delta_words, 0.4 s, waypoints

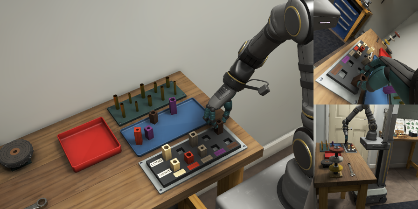R 111 789 791, 0 100 -2, -92 -1 -38, 18, tips 12 22 105, 21 51 106, 6 53 105. Base. Camera 1673, -6 67 74, 100 8 0

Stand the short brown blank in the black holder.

R left 3 up 17 away 1 tipaway 0 open 19t501492500i499512500m500510500 B500500500
